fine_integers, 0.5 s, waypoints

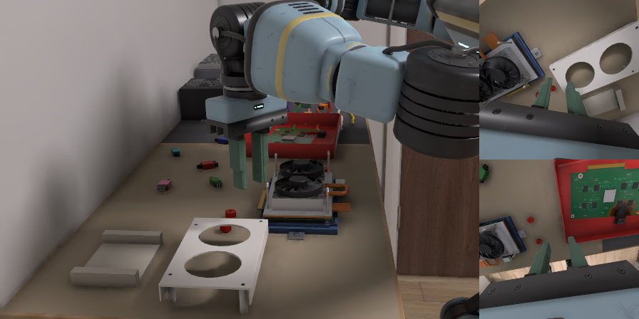R 448 -167 132, 0 0 -100, -12 -99 0, 33. L 558 225 109, -1 0 -100, 73 68 0, 26. Base. Camera 537 1070 409, 4 -95 -31, -100 -3 -4
44826,-16686,13165,31320,-1929,26,3313,55807,22523,10940,-12569,-28723,-13,2640,0,0,0

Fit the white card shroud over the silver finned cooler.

44832,-16690,13166,31318,-1929,23,3313,59831,30061,9907,-4709,-31048,45,2640,2,2,1
